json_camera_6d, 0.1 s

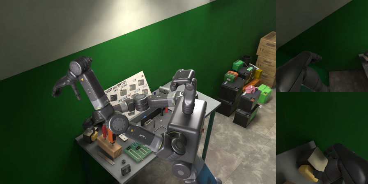R -344 282 1854, 12 65 75, -94 -18 30, 31, tips 21 20 124, 13 87 124, 6 45 63, -10 43 56, -22 41 51. L -339 17 1256, 0 82 58, 94 20 -29, 96, tips 15 12 123, 21 -106 124, 4 -106 125, -13 -107 122, -28 -104 102. Base. Camera 1375, -1 -82 -57
{"right": {"position": [-0.344, 0.282, 1.854], "rotation": [-0.327, 0.735, -0.594, -0.938, -0.176, 0.299], "gripper": 0.031, "thumb": [0.021, 0.020, 0.124], "index": [0.013, 0.087, 0.124], "middle": [0.006, 0.045, 0.063], "ring": [-0.010, 0.043, 0.056], "little": [-0.022, 0.041, 0.051]}, "left": {"position": [-0.339, 0.017, 1.256], "rotation": [0.351, -0.541, 0.764, 0.936, 0.198, -0.289], "gripper": 0.096, "thumb": [0.015, 0.012, 0.123], "index": [0.021, -0.106, 0.124], "middle": [0.004, -0.106, 0.125], "ring": [-0.013, -0.107, 0.122], "little": [-0.028, -0.104, 0.102]}, "base": [0.000, 0.000, 0.000]}

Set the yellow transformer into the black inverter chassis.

{"right": {"position": [-0.343, 0.282, 1.853], "rotation": [-0.328, 0.735, -0.594, -0.938, -0.181, 0.295], "gripper": 0.017, "thumb": [0.020, 0.048, 0.115], "index": [0.019, 0.048, 0.116], "middle": [0.006, 0.045, 0.063], "ring": [-0.010, 0.043, 0.056], "little": [-0.021, 0.041, 0.052]}, "left": {"position": [-0.339, 0.016, 1.255], "rotation": [0.351, -0.541, 0.765, 0.936, 0.198, -0.290], "gripper": 0.096, "thumb": [0.015, 0.012, 0.123], "index": [0.021, -0.106, 0.124], "middle": [0.004, -0.106, 0.125], "ring": [-0.013, -0.107, 0.122], "little": [-0.028, -0.104, 0.102]}, "base": [0.000, 0.000, 0.000]}
